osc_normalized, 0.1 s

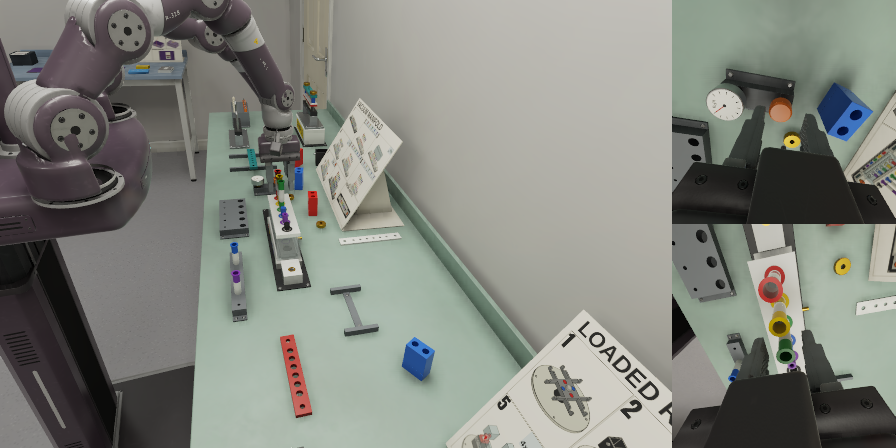R 438 42 970, 1 0 -100, 99 -10 1, 40. L 494 336 871, 0 0 -100, 99 -10 0, 42. Base. Camera 241 -871 1436, 31 79 -53, 94 -34 4

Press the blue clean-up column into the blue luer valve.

[-0.004, -0.001, 0.084, 0.000, 0.000, 0.000, 0.15, 0.000, 0.000, 0.000, 0.000, 0.000, 0.000, 0.11, 0.000, 0.000, 0.000]
